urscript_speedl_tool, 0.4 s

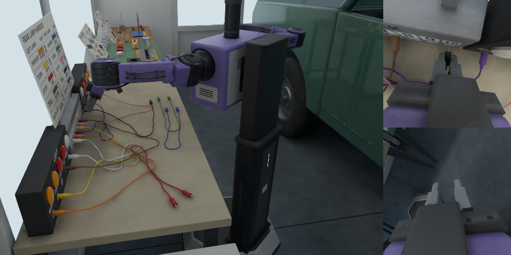R 146 508 1840, -33 91 27, 64 0 77, 30. L -456 580 1302, -49 87 -9, -19 0 98, 12. Base. Camera 626, 0 46 89, 100 0 0

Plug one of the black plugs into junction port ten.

speedl(in_tool([0.000, 0.000, 0.000, 0.00, 0.00, 0.00]), a=5) # right
rq_move(173) # right
speedl(in_tool([0.041, 0.001, 0.024, 0.00, 0.00, 0.00]), a=5) # left
rq_move(255) # left
set_base([0.000, 0.000, 0.000])
